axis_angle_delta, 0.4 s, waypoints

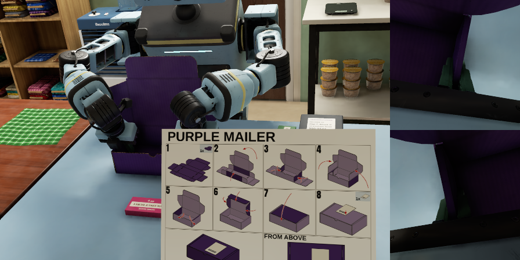R 551 -119 24, -50 -1 -87, 2 100 -2, 9. L 558 122 35, -50 1 -87, 2 100 0, 9. Base. Camera 1637 421 695, -85 -25 -47, -23 97 -10

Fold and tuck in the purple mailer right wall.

right position: 0.0 -0.2 -0.1; rotation: -0.81 0.46 -0.37 1.0; gripper: 0.1
left position: 0.0 0.0 -2.5; rotation: 0.66 0.43 -0.61 0.8; gripper: 0.8
base: 0.0 0.0 0.0
